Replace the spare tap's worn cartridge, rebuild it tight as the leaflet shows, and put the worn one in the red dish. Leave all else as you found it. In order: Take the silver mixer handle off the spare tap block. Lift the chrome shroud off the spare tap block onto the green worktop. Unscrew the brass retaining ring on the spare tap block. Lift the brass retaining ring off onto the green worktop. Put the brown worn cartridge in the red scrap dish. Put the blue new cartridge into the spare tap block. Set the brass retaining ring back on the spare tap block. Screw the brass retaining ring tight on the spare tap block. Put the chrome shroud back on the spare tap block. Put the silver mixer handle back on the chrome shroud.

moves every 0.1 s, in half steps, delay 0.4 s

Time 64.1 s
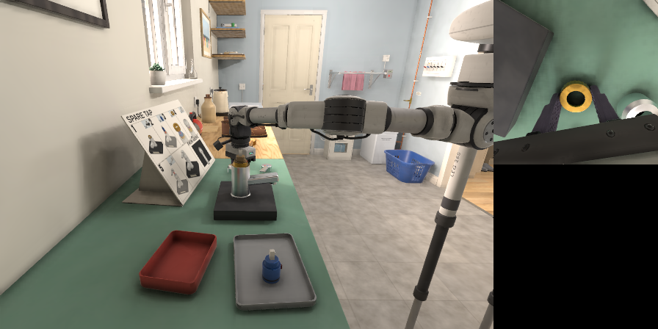C521 R497595471500600500433500574048e558525404

R500498500
R500476500
R500454500500502500494
R501436499499506501500
R500422497496510504500
R498406493495518509500
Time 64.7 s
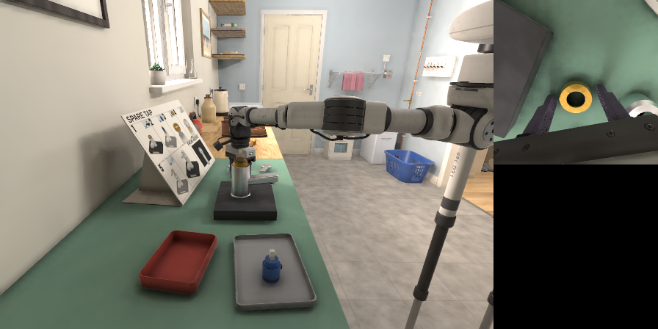C521 R497595471500600500433500574066e558524404

R499396486492524512500
R499394475491530513500
R498398463489534515500
R500408443489538517500
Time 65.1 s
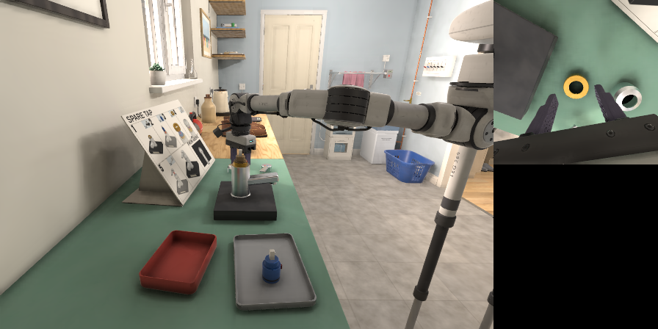C521 R497580470498600498437500578060e560515403

R500424426491542519500e533470422
R500448408492542520500e537500398
R501472398495538520500
R503488399496534516500
